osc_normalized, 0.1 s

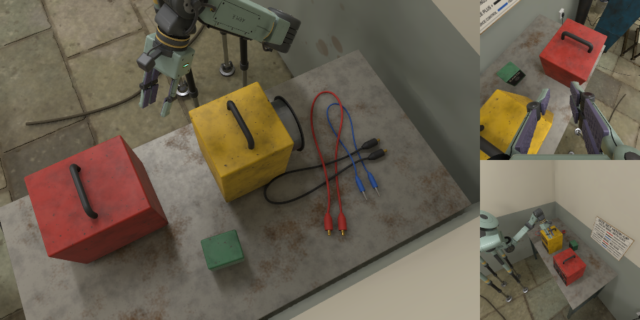R 649 -307 381, 25 -49 -83, -85 -52 5, 36. Base. Camera 1085 -294 1082, -32 13 -94, 41 91 -1

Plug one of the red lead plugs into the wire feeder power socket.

[0.000, 0.000, 0.000, 0.000, 0.000, 0.000, 0.40, 0.057, -0.030, 0.066]
